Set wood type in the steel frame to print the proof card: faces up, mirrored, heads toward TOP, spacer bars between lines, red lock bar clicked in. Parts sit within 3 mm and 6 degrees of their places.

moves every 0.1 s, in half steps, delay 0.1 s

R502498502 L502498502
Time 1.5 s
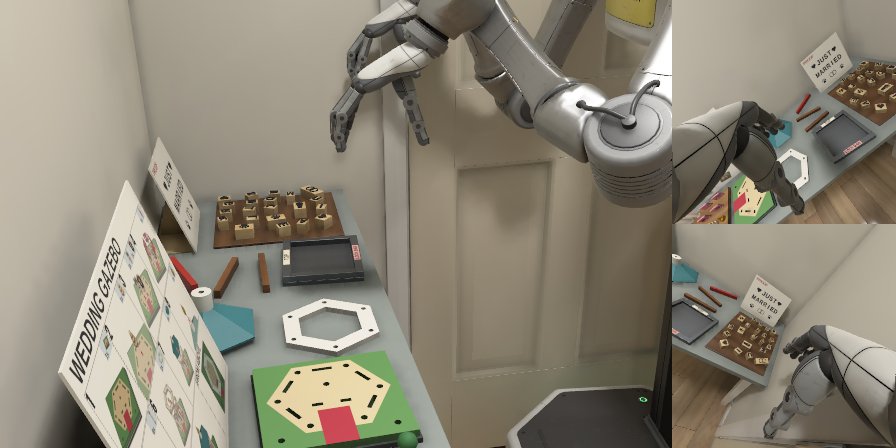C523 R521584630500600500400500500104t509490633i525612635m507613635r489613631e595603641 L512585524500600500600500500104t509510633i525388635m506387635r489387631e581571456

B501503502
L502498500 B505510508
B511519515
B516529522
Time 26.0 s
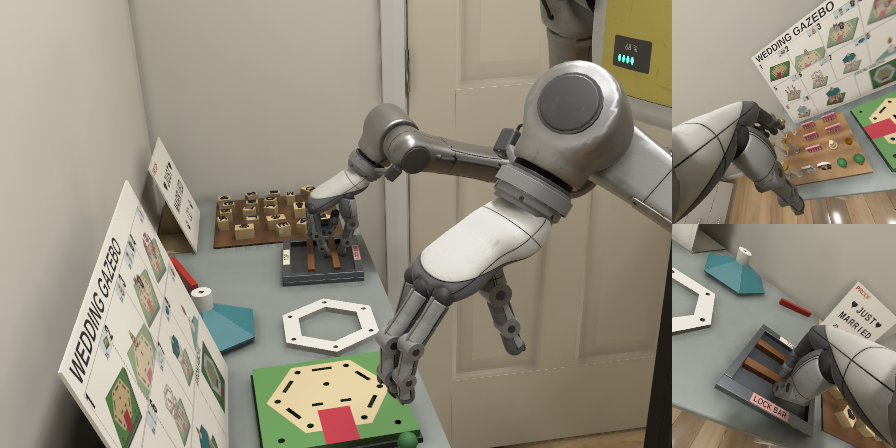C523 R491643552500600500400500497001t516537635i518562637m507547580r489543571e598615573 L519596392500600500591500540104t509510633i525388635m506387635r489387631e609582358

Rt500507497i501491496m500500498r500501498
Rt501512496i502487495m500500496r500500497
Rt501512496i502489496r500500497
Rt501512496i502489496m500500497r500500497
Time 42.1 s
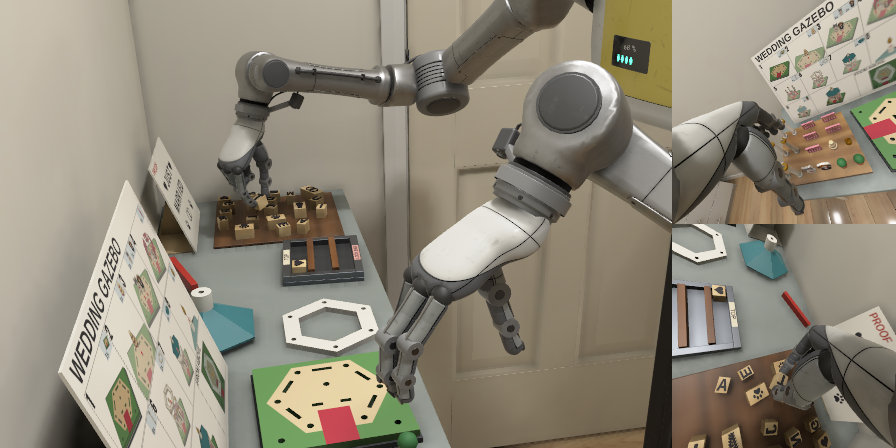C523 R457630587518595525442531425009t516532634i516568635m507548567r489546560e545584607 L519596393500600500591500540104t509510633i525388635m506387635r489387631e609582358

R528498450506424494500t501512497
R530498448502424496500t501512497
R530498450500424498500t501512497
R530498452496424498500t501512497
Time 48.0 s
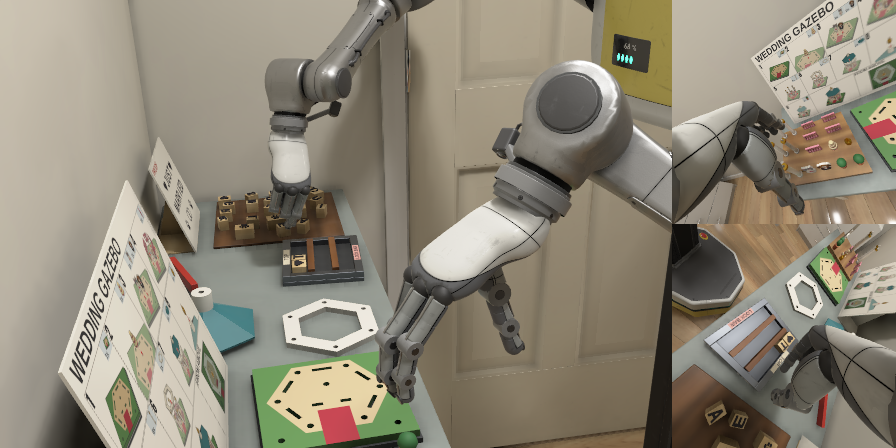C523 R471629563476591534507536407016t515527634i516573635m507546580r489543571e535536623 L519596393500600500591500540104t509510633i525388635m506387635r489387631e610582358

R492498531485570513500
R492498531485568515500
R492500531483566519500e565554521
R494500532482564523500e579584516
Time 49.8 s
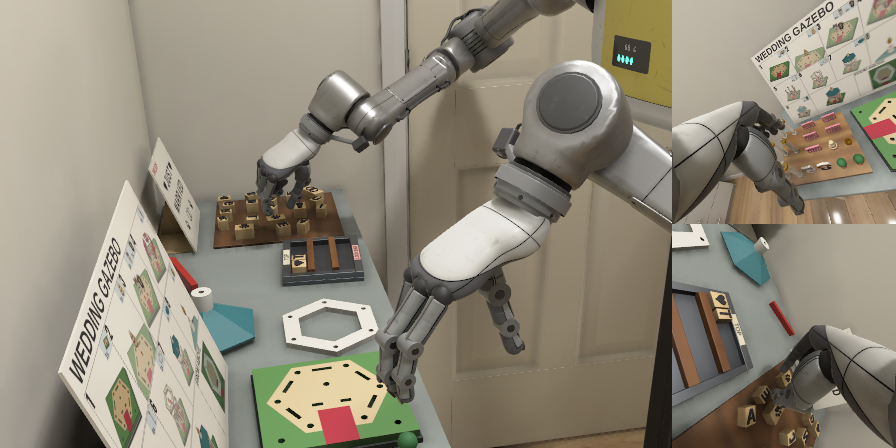C523 R467631577481593530416500445016t515527634i516573635m507546580r489543571e569569625 L519596393500600500591500540104t509510633i525388635m506387635r489387631e609582358

Re525572458
Re522572451
Re515556457
hold
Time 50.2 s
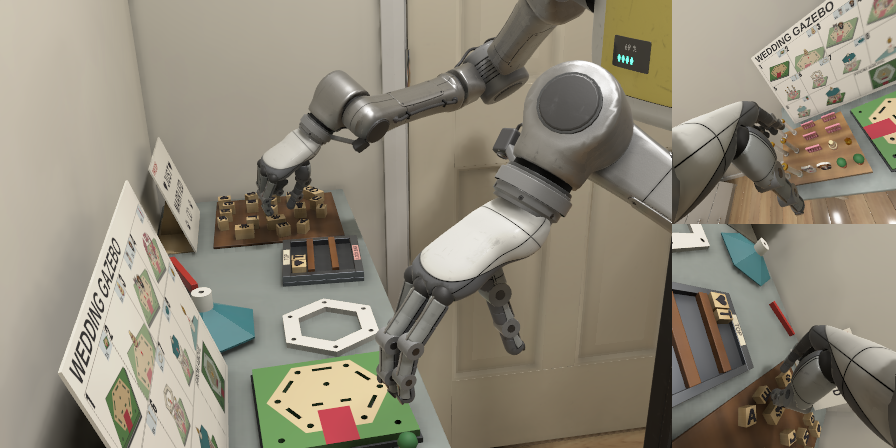C523 R467631577481594529416500445016t515527634i516573635m507546580r489543571e575584617 L519596393500600500591500540104t509510633i525388635m506387635r489387631e609582358

hold
hold
R497498516
R489498533
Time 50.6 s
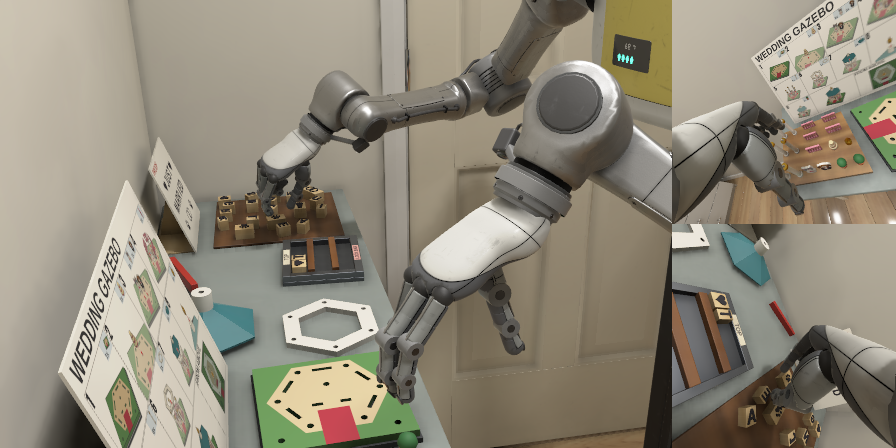C523 R467631577481593530416500445016t515527634i516573635m507546580r489543571e576587614 L519596393500600500591500540104t509510633i525388635m506387635r489387631e609582358

R480498559
R470498580
R465496594
R463496597
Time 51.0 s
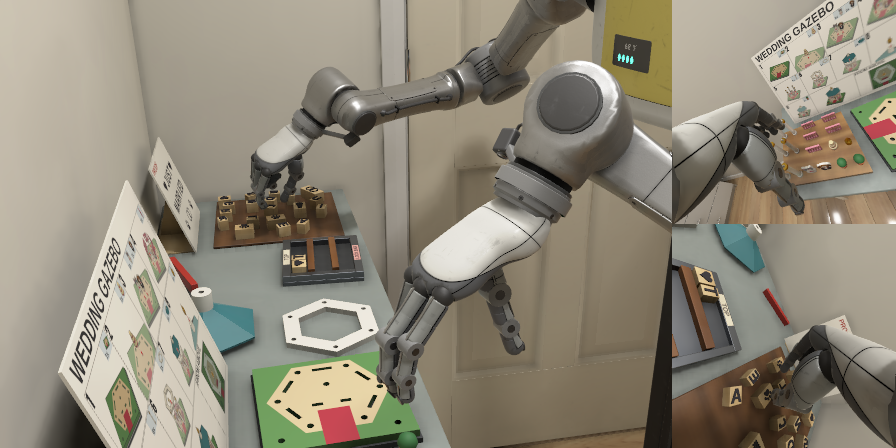C523 R463631589481593530416500445016t515527634i516573635m507546580r489543571e574581619 L519596393500600500591500540104t509510633i525388635m506387635r489387631e609582358

R462496599e476460522
R464498600
R465500594
R470502584
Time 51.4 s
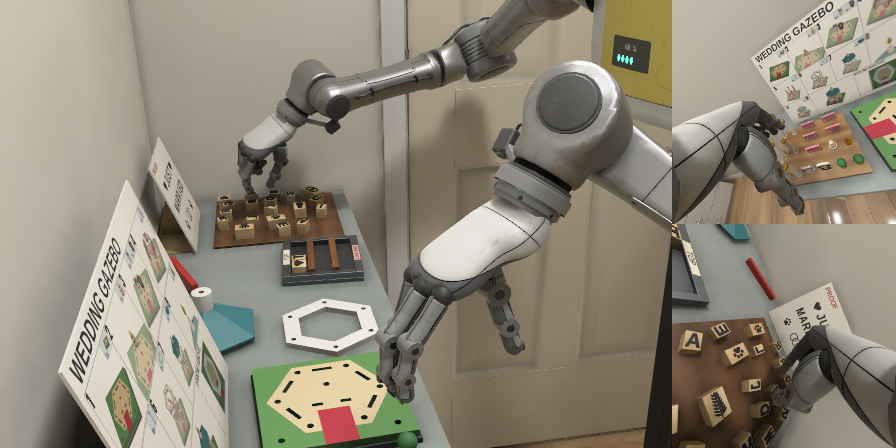C523 R454631610481594530416500445016t515527634i516573635m507546580r489543571e569572624 L519596393500600500591500540104t509510633i525388635m506387635r489387631e609582358

R477508562
R487514541
R495514520
R500512506
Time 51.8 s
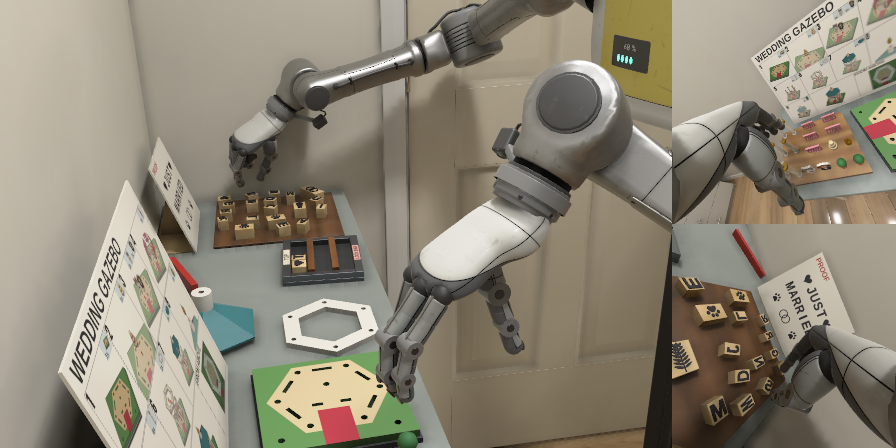C523 R448634625481594529416500445016t515527634i516573635m507546580r489543571e564566626 L519596393500600500591500540104t509510633i525388635m506387635r489387631e610582358

R502508500
R504506500
hold
hold
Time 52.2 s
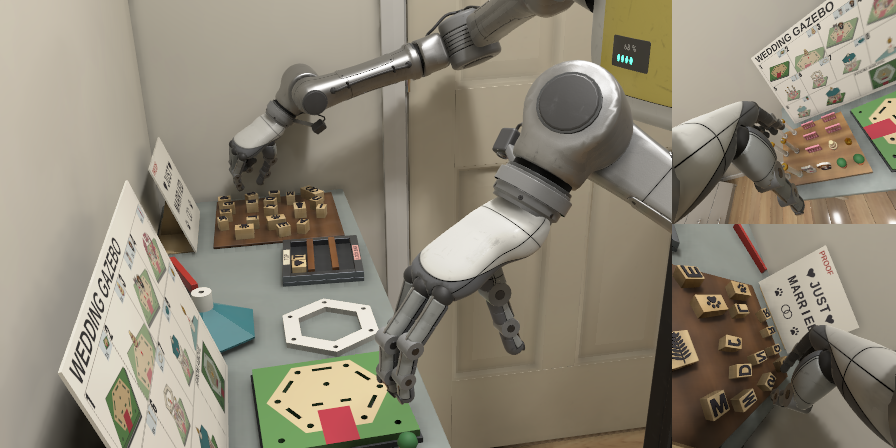C523 R448636626481593530416500445016t515527634i516573635m507546580r489543571e563567625 L519596393500600500591500540104t509510633i525388635m506387635r489387631e610582358

hold
R502504496
R502512496500498500500
R502518498
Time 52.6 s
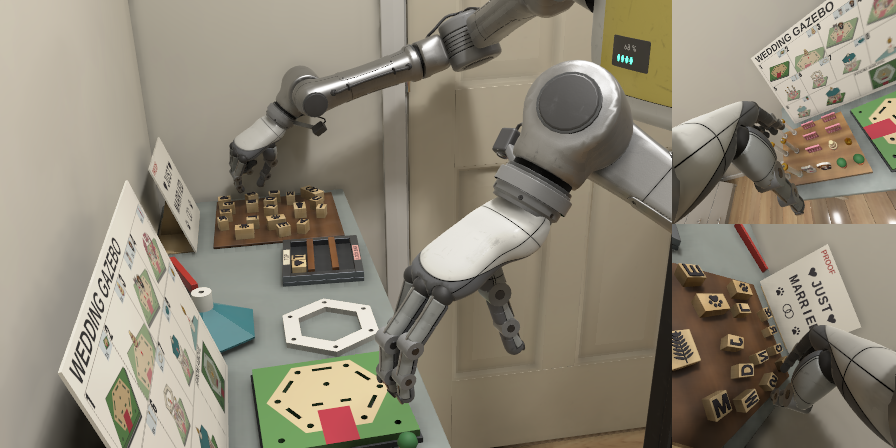C523 R448638626481593530416500445016t515527634i516573635m507546580r489543571e563568625 L519596393500600500591500540104t509510633i525388635m506387635r489387631e610582358

R502520498t500501500i500498500
R502514498t501504500i500495500
R502504500i500495500
Rt501504500i500495500
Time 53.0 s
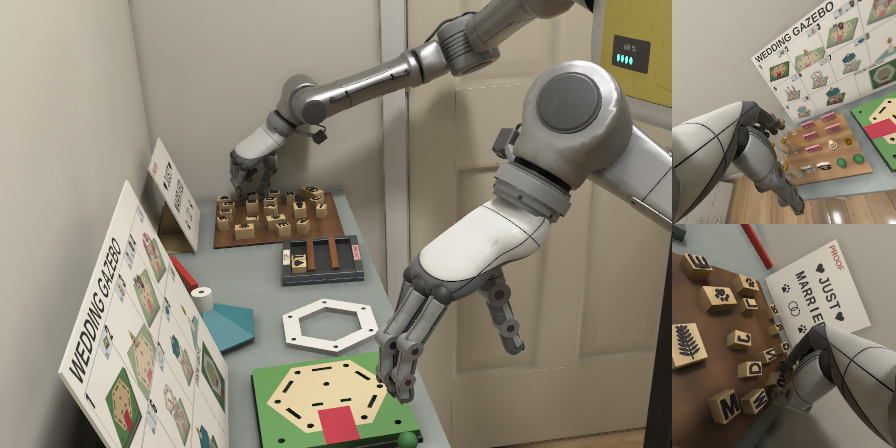C523 R448642626480593530417500445013t515530634i517570636m507546580r489543571e562570624 L519596393500600500591500540104t509510633i525388635m506387635r489387631e609582358

Rt500503500i500495500
R502498498t500501500i500497499
Rt500505499i501494498m500500499r500500498
Rt501510497i502490496m500500496r500500497
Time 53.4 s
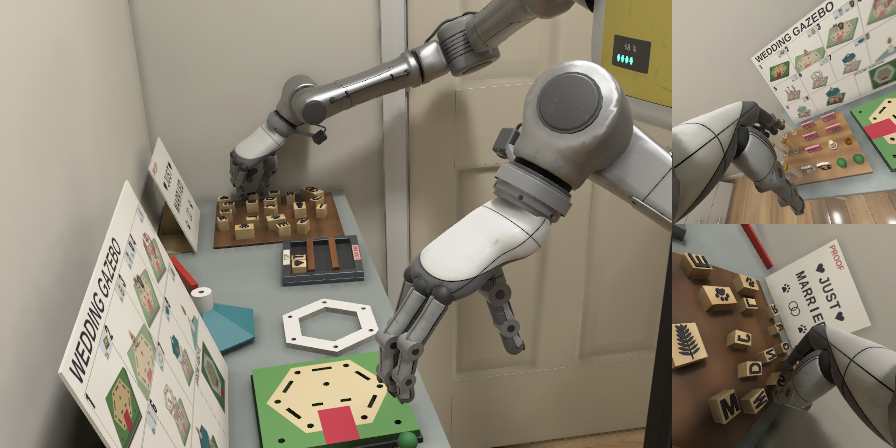C523 R448642626480593530417500445011t515530634i516568636m507547580r489543571e562570623 L519596393500600500591500540104t509510633i525388635m506387635r489387631e610582358

Rt501511497i502490497r500500497
R502492500t501512497i501490497m500500496r500500497
R502468500t501511497m500500497r500500497
R504444496t501511497m500500497r500500497
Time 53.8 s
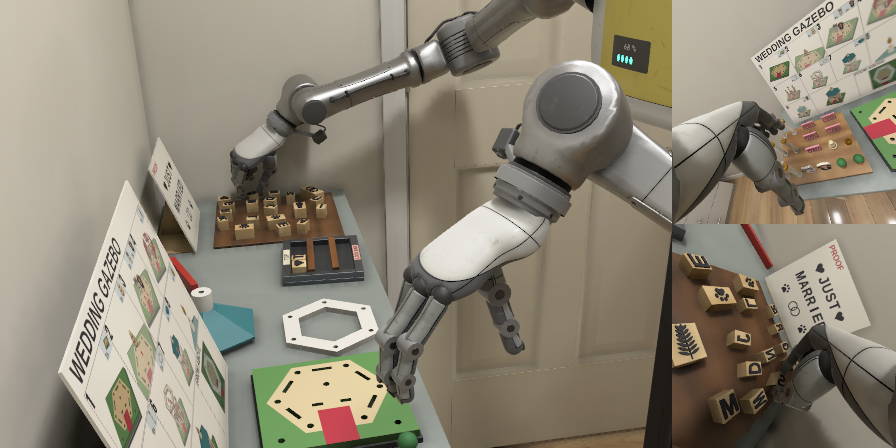C523 R448641626480593530417500445009t515532634i517567635m507547575r489543567e562570624 L519596393500600500591500540104t509510633i525388635m506387635r489387631e609582358

R509440481500504500500t501511497m500500497r500500497
R517452457500508500500t501511497m500500497r500501497
R530474424500514500500t501511497m500500497r500501497e529546482
R540492397500522500500t501511497m500500497
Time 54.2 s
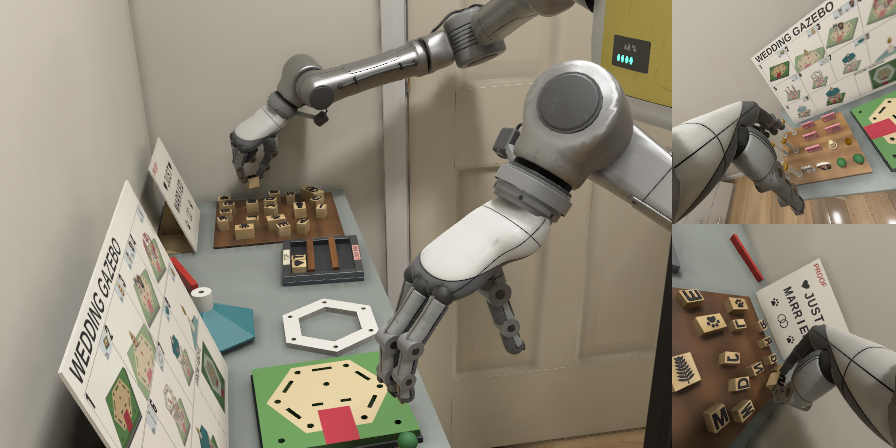C523 R450630619481593531415500448009t516532634i517567635m507547571r489544563e565567626 L519595393500600500591500540104t509510633i525388635m506387635r489387631e610582358

R545498379502526500500t501511497i502489497m500501497r500501498
R548498371502526500500t501511497
R548498369500528500500t501511497m500501499r500501499
R548500367500528500500t500510497r499502499
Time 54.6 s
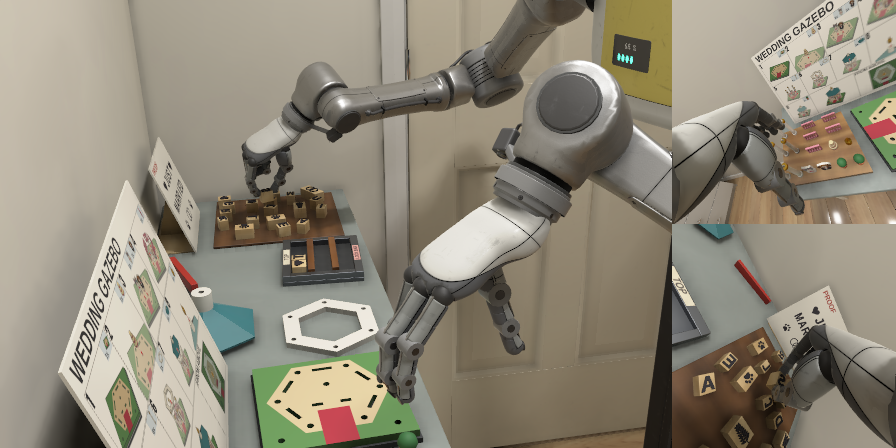C523 R460629594487593534406500465009t516532634i517567635m507548568r489545561e572584616 L519596393500600500591500540104t509510633i525388635m506387635r489387631e610582358

R546500367500526500500t500510497
R548498367500526500500t500511497
R545498375500526498500t500511497
R540500389500524498500t501511497
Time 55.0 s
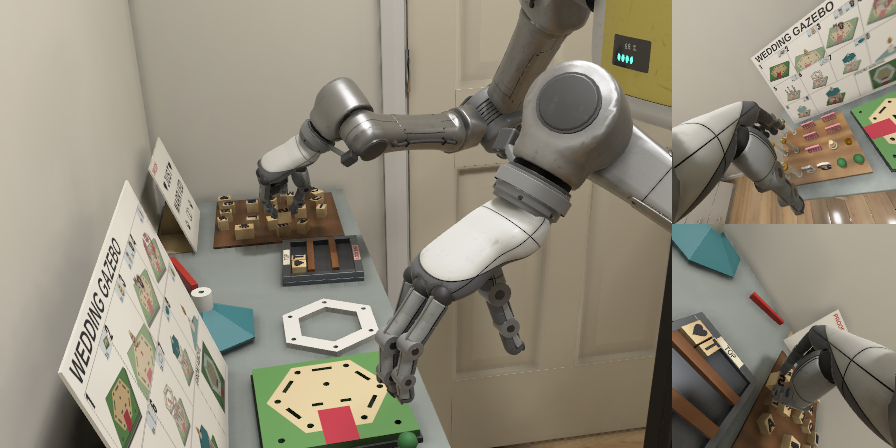C523 R470630566494593536401499485010t516532634i517567635m507548568r488547560e571601599 L519596393500600500591500540104t509510633i525388635m506387635r489387631e609582358

R533506414500518498500t501511497
R523512440500512498500t501511497
R513514467t501511497
R505514488t501511497
